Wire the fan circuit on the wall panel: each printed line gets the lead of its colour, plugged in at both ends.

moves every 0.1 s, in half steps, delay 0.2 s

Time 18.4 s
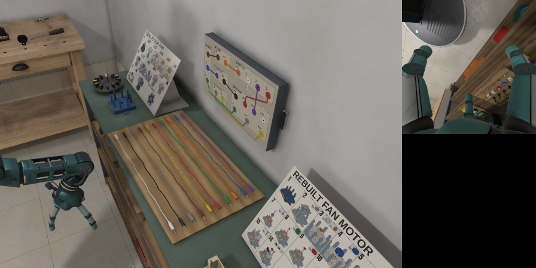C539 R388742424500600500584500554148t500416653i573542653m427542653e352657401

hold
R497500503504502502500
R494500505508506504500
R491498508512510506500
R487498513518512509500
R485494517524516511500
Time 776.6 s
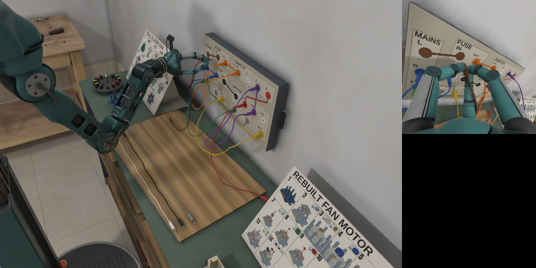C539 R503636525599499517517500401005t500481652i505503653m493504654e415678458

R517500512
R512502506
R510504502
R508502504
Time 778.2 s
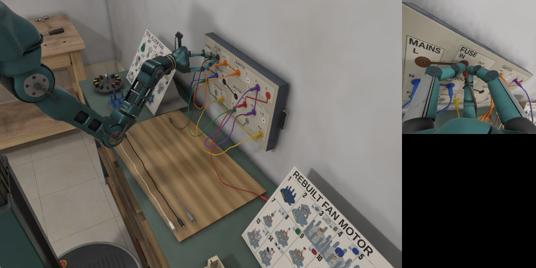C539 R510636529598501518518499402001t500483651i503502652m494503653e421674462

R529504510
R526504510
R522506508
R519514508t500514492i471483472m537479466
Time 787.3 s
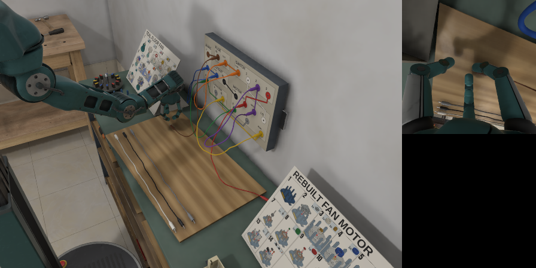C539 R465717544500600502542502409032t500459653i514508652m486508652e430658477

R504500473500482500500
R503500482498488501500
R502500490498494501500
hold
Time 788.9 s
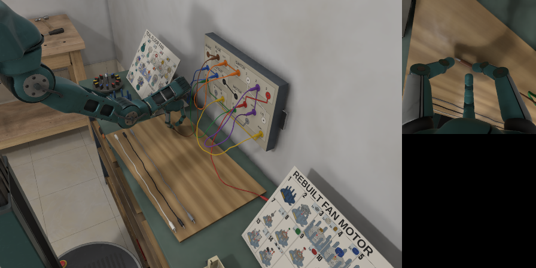C539 R470719533499600502559502419032t500459653i514508652m486508652e434660472

R500500500
hold
hold
hold
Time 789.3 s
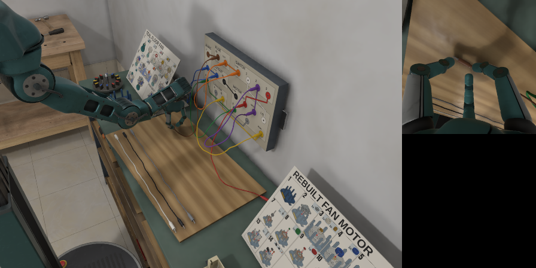C539 R470719533499600502559502420032t500459653i514508652m486508652e434660471

R500506503500500497500
R498512504502502493500
R497518503
R498518501
R500516500
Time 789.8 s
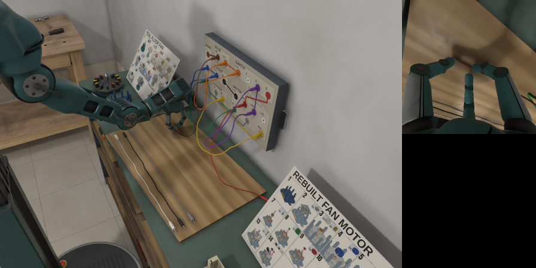C539 R470720533502600502559501419032t500459653i514508652m486508652e433661471

R500512500
R500508500
hold
Rt500501499
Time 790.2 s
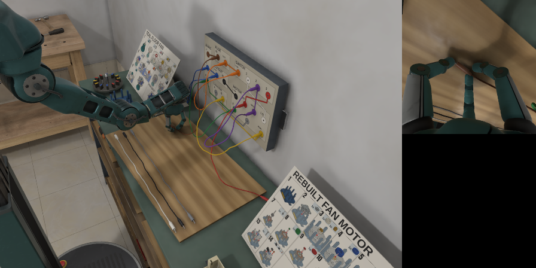C539 R470723533502600503559501419032t500459653i514508652m486508652e432662471

Rm499500501
hold
Rt500501500m499501501
Ri493496500m508496500
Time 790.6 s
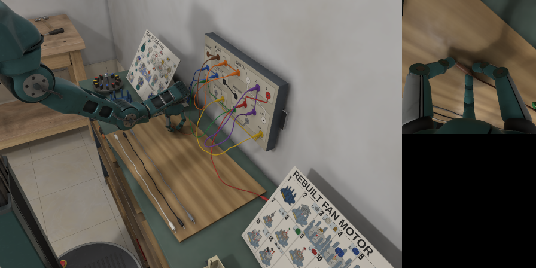C539 R470723533502600503559501419032t500460652i514508652m487508652e432662471

Rt500501501m508495500
Rt500501502
R501504502t500500502
Ri496498499
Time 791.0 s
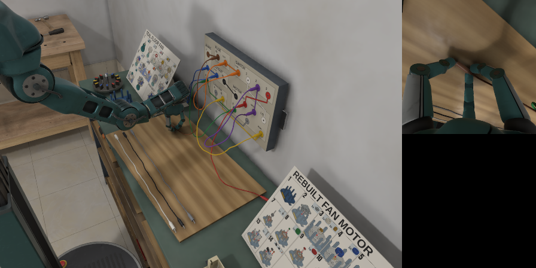C539 R470723533502600503559501419024t500460652i509505653m491505653e432662471

Rt500499500i494497499
Rt500498498i492496498
Rt500498497i491495497
Rt500498496i493496496
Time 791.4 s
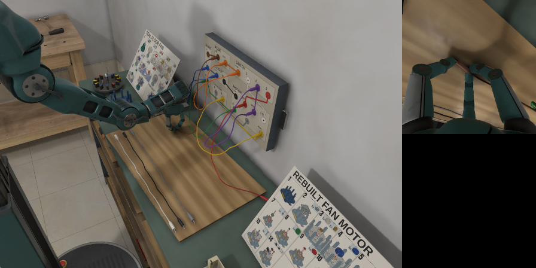C539 R470723533502600503559501419022t500460654i508505653m492505653e432662471

Rt500500498i499499498
Rt500501501i501501499
Ri502501499
Rt500501502i502501500
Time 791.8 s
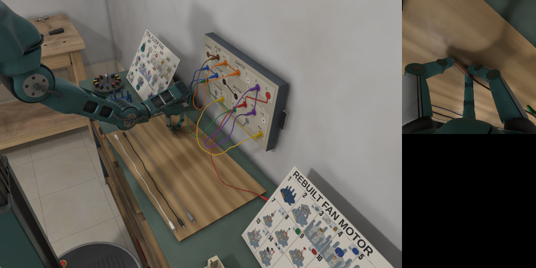C539 R470723533502600503559501419021t500458650i505503652m493504653e432662471

Rt500502502
Rt500503502
Rt500504501
Rt500505500m503498500
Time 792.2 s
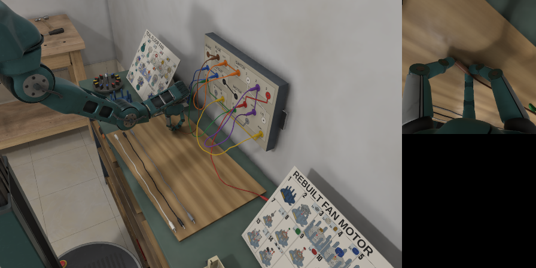C539 R470723533502600503559501419022t500459653i507504652m494504653e432662471

Rt500504498m504498499
Rt500502497m505497499
Rt500499497
Rt500497497i498499500
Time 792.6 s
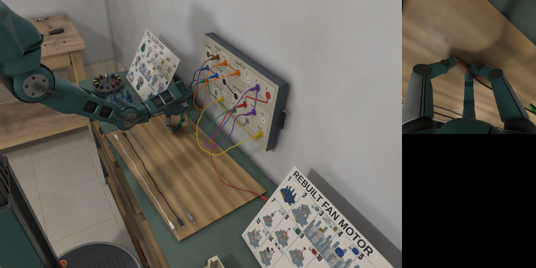C539 R470723533502600503559501419018t500462653i508505652m495503653e432662471

Rt500496499i498499500
Rt500498501
Rt500499502i498499499
Rt500500502
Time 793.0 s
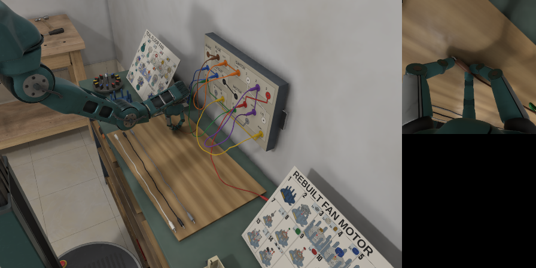C539 R470723533502600503559501419019t500459650i508505653m497501653e432662471

R500500500
R500496500t500501501
R500494503500508500500
R500494503500522500500i499499499
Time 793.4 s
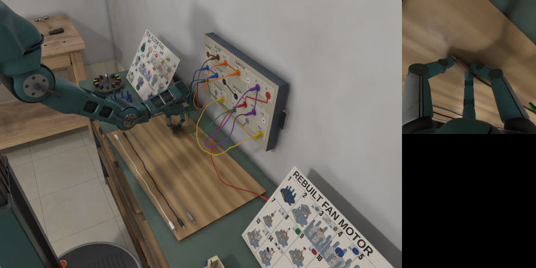C539 R470723533502600503559501419019t500459652i508505653m498501653e432662471

R500496503500524500500
hold
R501502502
R500508500
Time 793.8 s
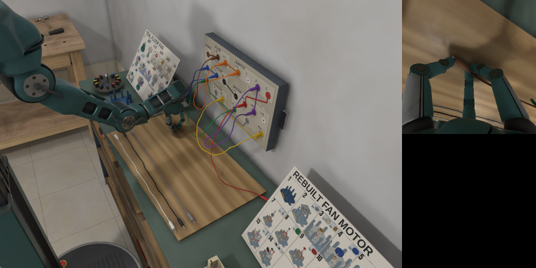C539 R470722534503600502548501412019t500460653i509505653m498501653e431663470

R500508500
hold
hold
hold
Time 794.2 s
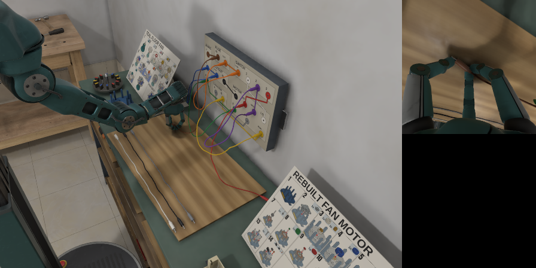C539 R470723534503600502548501412019t500459653i509505653m498501653e431664470

hold
hold
R500500500
R500498500
hold
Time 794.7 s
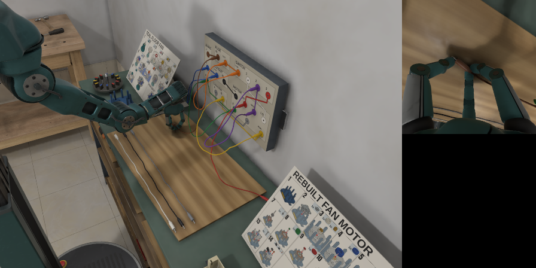C539 R470723534503600502548501412020t500459653i510506653m497502653e431664470

hold
hold
Ri504502499m492505500
hold
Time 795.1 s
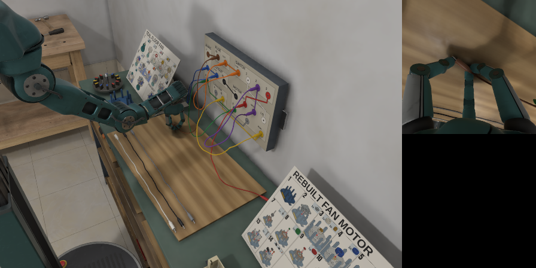C539 R470723534503600502548501412020t500459653i510506653m497501653e431664470

Rm492505500
Rm493504500
hold
hold
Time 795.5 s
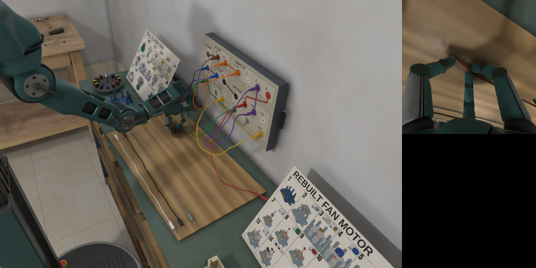C539 R470723534503600502548501412028t500460653i513507652m491505652e431664470

hold
hold
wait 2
R500490500
R500482500
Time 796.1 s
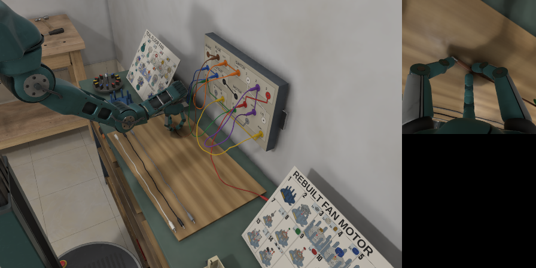C539 R470723534503600502548501412032t500459653i514508652m486508652e431664470

R500480500
R499482498
R500488500
hold
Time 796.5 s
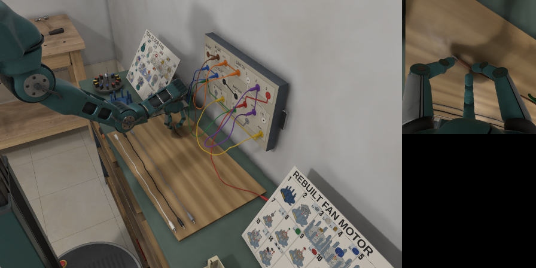C539 R470720534503600502548501412032t500459653i514508652m486508652e431664470

hold
hold
hold
hold
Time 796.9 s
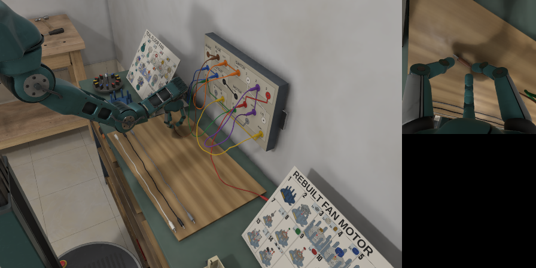C539 R470719534503600502548501412032t500459653i514508652m486508652e431664470

hold
R500500500501506502500
R500500503500510503500
R501500504500514503500
R499500506498516504500
R498500504498514504500
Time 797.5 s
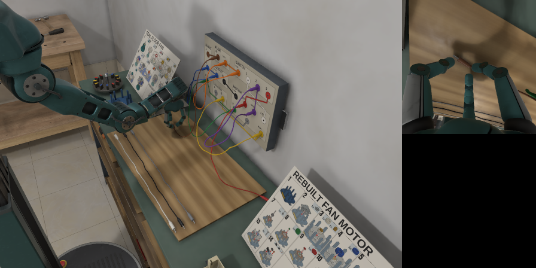C539 R470718534501600502544501410032t500459653i514508652m486508652e431664470

R498500504500512503500
hold
hold
hold
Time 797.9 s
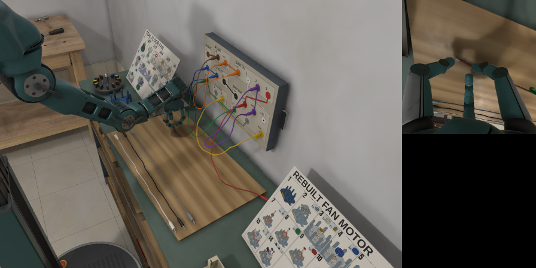C539 R470719535499600502535502406032t500459653i514508652m486508652e430664470

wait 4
R502504499
R503512497
R502516499
R500518500
R500518500
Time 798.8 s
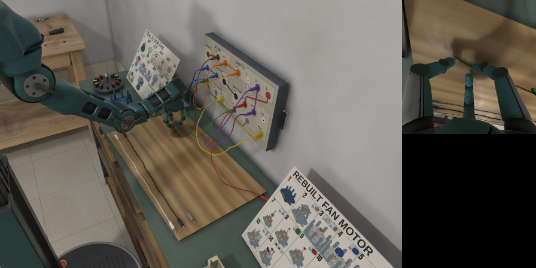C539 R470720535499600502535502406032t500459653i514508652m486508652e430664470

R500514500
hold
hold
hold
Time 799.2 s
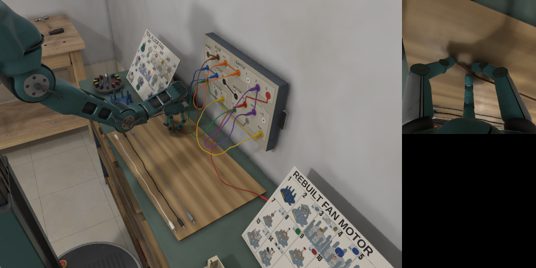C539 R470723535499600502535502406032t500459653i514508652m486508652e430664470

hold
Ri494496500m508495500
hold
Rt500500499m508495500
